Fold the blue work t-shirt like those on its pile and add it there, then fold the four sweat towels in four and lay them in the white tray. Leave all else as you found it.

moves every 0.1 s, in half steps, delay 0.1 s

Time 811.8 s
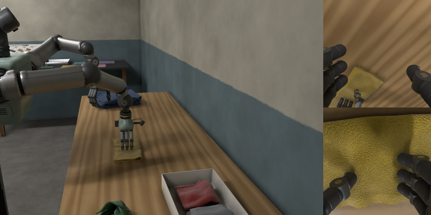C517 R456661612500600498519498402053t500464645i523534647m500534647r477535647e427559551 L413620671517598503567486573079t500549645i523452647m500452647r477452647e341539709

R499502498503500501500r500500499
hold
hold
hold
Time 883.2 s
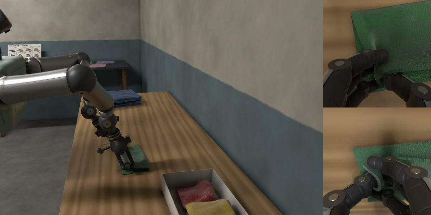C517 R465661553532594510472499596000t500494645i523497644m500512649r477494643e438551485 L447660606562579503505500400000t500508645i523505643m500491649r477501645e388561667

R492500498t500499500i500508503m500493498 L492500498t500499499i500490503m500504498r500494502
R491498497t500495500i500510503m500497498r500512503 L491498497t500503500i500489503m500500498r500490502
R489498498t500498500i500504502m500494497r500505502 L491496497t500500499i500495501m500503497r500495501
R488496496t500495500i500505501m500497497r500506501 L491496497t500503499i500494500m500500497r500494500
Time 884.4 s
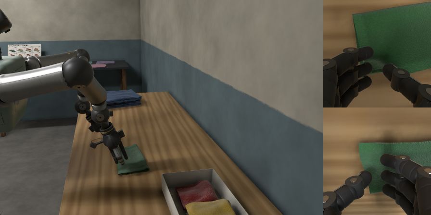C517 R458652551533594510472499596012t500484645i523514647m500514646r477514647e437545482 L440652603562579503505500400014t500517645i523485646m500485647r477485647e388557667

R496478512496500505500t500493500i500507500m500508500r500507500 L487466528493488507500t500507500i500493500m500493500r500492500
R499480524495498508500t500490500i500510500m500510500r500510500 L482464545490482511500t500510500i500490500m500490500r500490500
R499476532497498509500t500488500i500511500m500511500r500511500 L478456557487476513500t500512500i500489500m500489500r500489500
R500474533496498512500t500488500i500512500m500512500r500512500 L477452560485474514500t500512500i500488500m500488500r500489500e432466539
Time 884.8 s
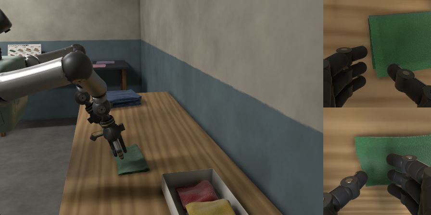C517 R457646555529595508471500596028t500477645i523522647m500523646r477522647e436541485 L437643611557582505515495401030t500524645i523477646m500477647r477477647e381551671

R500478533496498512500t500487500i500512500m500512500r500512500 L478456557485474514500t500512500i500489500m500489500r500489500
R502484532496500512500t500491500 L479462552485474514500t500508500
R504488536496500512500 L479464549487472513500
R506490534497498509500 L481466548489472512500
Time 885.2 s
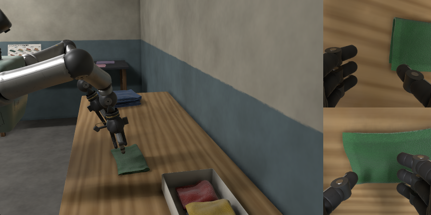C517 R458642562519598505470501595053t500464645i523535647m500535647r477535647e435539492 L432634624547588505536487408053t500536645i523465646m500465647r477465647e366545680

R507490533498498508500 L482466545489470512500
R508490535499500510500 L481468544490470511500
R510492537498500511500 L482470542490472511500
R510492537498500511500 L483474540489472512500
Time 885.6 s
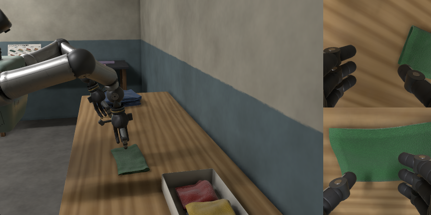C517 R459640570511599504469500595055t500463645i523536647m500536646r477536647e435540500 L427627634538592507557483419055t500537645i523465646m500465646r477464647e356544683

R512494537497500509500 L485474539489470512500
R515496538497500509500 L485476536490470511500e479492504
R515498538499500510500 L486480533489472509500e479490501
R512498530500500507500 L487484525491478508500
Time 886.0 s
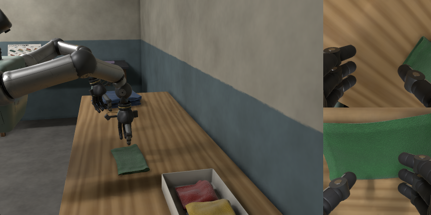C517 R462639579503600501469500595055t500463645i523536647m500536646r477536647e433542512 L424621643528596506575482436055t500537645i523465646m500465646r477464647e350543685

R510498520499500506500 L492488517494484506500
R504500509 L495496508
L497498499501498502500
L498500497
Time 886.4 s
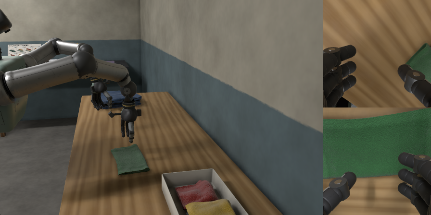C517 R464638583500600501469499595055t500463645i523536647m500536646r477536647e431544519 L422620646524597504581482444055t500537645i523465646m500465646r477464647e347543686

hold
hold
R499498498
R501498497
R500498496
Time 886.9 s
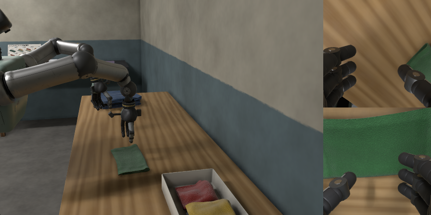C517 R464638583500600501469499595055t500463645i523536647m500536646r477536647e431544519 L422620646524597505581483444055t500537645i523465646m500465646r477464647e348543685

hold
hold
hold
R499506498t500497500i500502500m500502500r500502500
R500516496500502500500
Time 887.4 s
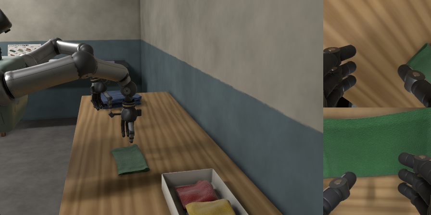C517 R464638583500600501469499595055t500463645i523536647m500536646r477536647e431544519 L422620646524597505581483444055t500537645i523465646m500465646r477464647e348543685

R498526494t500498500r500502500e503510501
R500534493
R500542493500502500500
R498550494
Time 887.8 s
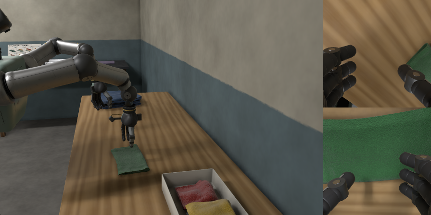C517 R465645582500600501470499596059t500461645i523537647m500537646r477537646e432546519 L423620646524597505581483444055t500537645i523465646m500465646r477464647e348542685

R498554494
R498552497
R499544498
R497536499
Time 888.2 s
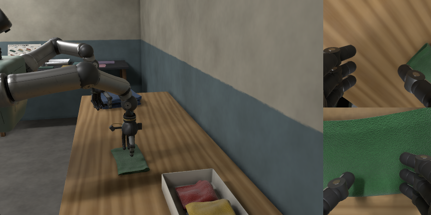C517 R465656581499600500471499596059t500461645i523537647m500537646r477538646e433554520 L423620646524597505581483444055t500537645i523465646m500465646r477464647e348542685

R497528499
R498520497
hold
R499502498
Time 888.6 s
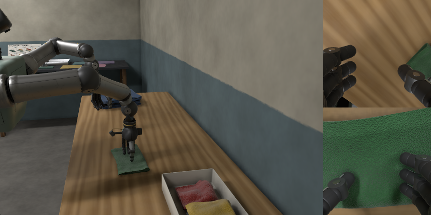C517 R465661581500600501471499596059t500461645i523537647m500537646r477538646e433558521 L422620646524597505581483444055t500537645i523465646m500465646r477464647e348542685

R499500498
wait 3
R499502498
R499504498
R497506499
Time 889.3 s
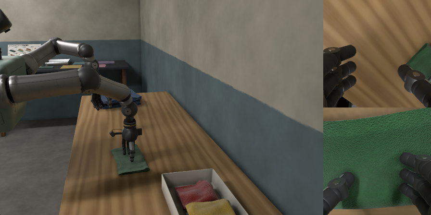C517 R465662581500600501471499596059t500461645i523537647m500537646r477538646e433558521 L422620646524597505581483444055t500537645i523465646m500465646r477464647e348542685

R497506499
R499506498
R499506498
R498506497
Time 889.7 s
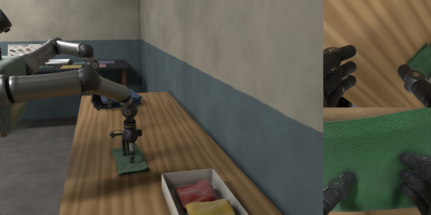C517 R465663581500600501471499596059t500461645i523537647m500537646r477538646e433559521 L422620646524597505581483444055t500537645i523465646m500465646r477464647e348542685

R498506497i500501500m500501500
Rr500501500
Rt500499500
R499506498
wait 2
Ri500501500
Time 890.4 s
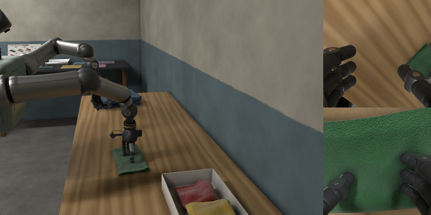C517 R465663581500600501471499596059t500461645i523538647m500538647r477538647e433560521 L422620646524597505581483444055t500537645i523465646m500465646r477464647e348542685

Rm500501501r500501501
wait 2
Rt500501500i500499500m500499500r500499500
Rt500507500i500496500m500496500r500496500
R497506499500502500500t500513498i500493499m500493499r500493499
Rt500517497i500491499m500491499r500491499
Rt500517497i500490499m500490499r500490499
R500506496t500510498
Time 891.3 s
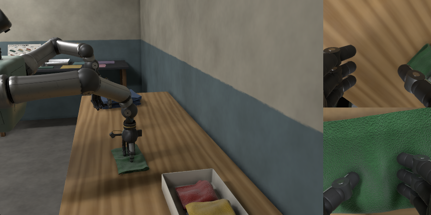C517 R465664582500600501472499596045t500470644i523532646m500533646r477533646e433560521 L422620646524597505581483444055t500537645i523465646m500465646r477464647e348542685

Rt500504500i500494500m500494500r500494500
Rt500500501
R498506497t500498501
R497508495t500498501
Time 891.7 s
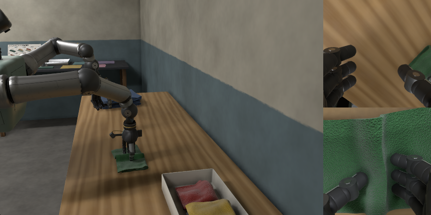C517 R465664582500600502472498596030t500478643i523525646m500525646r477526646e433560521 L422620646524597505581483444055t500537645i523465646m500465646r477464647e348542685

Rt500498501
R498506494t500496502i500501501m500501501r500501501
Rt500493502i500503501m500503501r500503501
Rt500493502i500504501
R498508497t500493501m500503500
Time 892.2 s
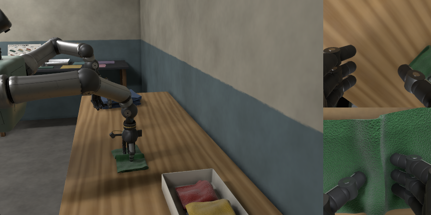C517 R465664582500600502472498596033t500475644i523526646m500526646r477526646e433560521 L422620646524597505581483444055t500537645i523465646m500465646r477464647e348542685

R498508497t500493501i500504501m500503501r500503501
Rt500497501i500501501m500500501r500500501
Rt500502500i500499500
Rt500507499i500497500m500497500r500497500
R498506497t500511498i500495499m500495499r500495499
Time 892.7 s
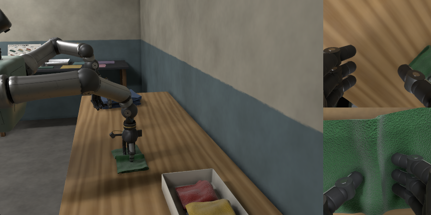C517 R465664581500600501472499596037t500472645i523527646m500527647r477527647e433560521 L422620646524597505581483444055t500537645i523465646m500465646r477464647e348542685

Rt500516495i500492498m500492498r500492498
Rt500515495i500492498m500492498r500492498
R498506497t500512496i500492498m500492498r500492498
R498506497i500494499m500494499r500494499
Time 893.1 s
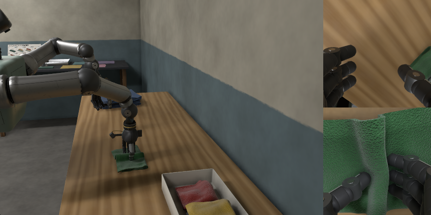C517 R465664582500600501472499596018t500485641i523520645m500521645r477521645e433560521 L422620646524597505581483444055t500537645i523465646m500465646r477464647e348542685

R498506497t500502501i500497500m500496500r500497500
Rt500498502i500499501m500498501r500499501
R500506496t500497503i500501502m500499501r500501502
R500508496t500496503m500500501
Rt500496502
Rt500495502i500502501
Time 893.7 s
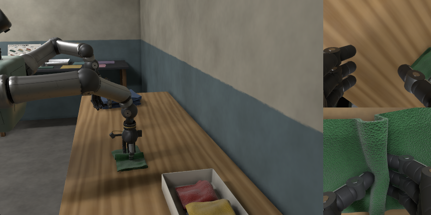C517 R465664582500600502472498596013t500486643i523516646m500517646r477517645e433560521 L422620646524597505581483444055t500537645i523465646m500465646r477464647e348542685

R498508497t500498502i500499501m500499501r500500501
Rt500500502i500497501m500497501r500498501
hold
R498508494t500502502i500496501m500496501r500497501
R498508494t500503501i500495500m500495500r500496500
Rt500504501i500495500m500494500r500495500
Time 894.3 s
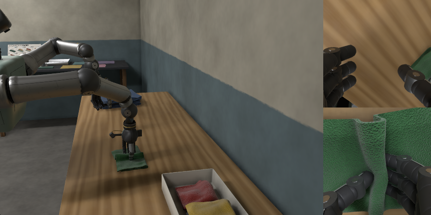C517 R465664582500600502472498596012t500486644i523514647m500516647r477515646e433560521 L422620646524597505581483444055t500537645i523465646m500465646r477464647e348542685

R500508496t500505500i500494499m500493499r500495500
Rt500500499i500494500m500498499r500495500
Ri500494500r500494500
R498508494i500493500r500494500
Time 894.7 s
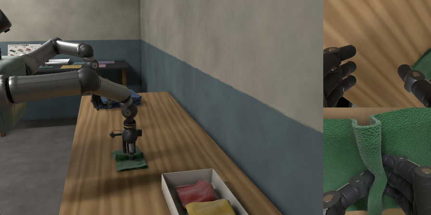C517 R465663582500600501472499596009t500488646i523510647m500515648r477512647e433560521 L422620646524597505581483444055t500537645i523465646m500465646r477464647e348542685

R498506494i500492499r500493499
Rt500500501i500492499r500493499
Ri500497498r500493499
Rt500501500i500496498r500498499
